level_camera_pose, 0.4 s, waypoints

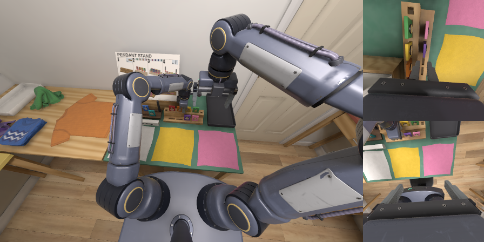R 110 337 316, 0 100 0, 100 0 -9, 110. L 16 628 529, 0 100 0, -9 0 -100, 18. Base. Head 5 55. Camera 759, 0 82 57, 100 0 0
R527584329500600500600500491110 L504657382500600500491500400018 B500500500 E500500

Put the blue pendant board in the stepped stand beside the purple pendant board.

L475656386500600500491500400021
